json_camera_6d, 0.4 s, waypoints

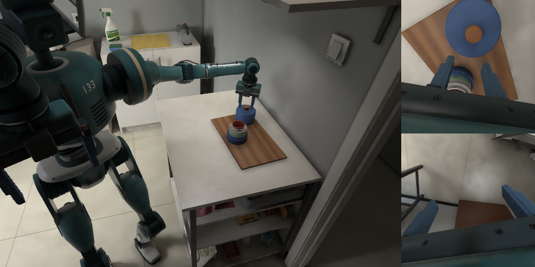R -239 71 418, 0 77 64, 76 -42 50, 110. L 223 -137 1231, -1 77 64, 94 22 -25, 47. Base. Camera 812, 0 -77 -64
{"right": {"position": [-0.239, 0.071, 0.418], "rotation": [-0.651, -0.488, 0.581, 0.759, -0.417, 0.500], "gripper": 0.110}, "left": {"position": [0.223, -0.137, 1.231], "rotation": [0.334, -0.600, 0.727, 0.943, 0.220, -0.251], "gripper": 0.047}, "base": [0.000, 0.000, 0.000]}

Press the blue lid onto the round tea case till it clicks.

{"right": {"position": [-0.239, 0.071, 0.418], "rotation": [-0.651, -0.488, 0.581, 0.759, -0.416, 0.501], "gripper": 0.110}, "left": {"position": [0.238, -0.159, 1.263], "rotation": [0.334, -0.607, 0.721, 0.943, 0.219, -0.252], "gripper": 0.047}, "base": [0.000, 0.000, 0.000]}
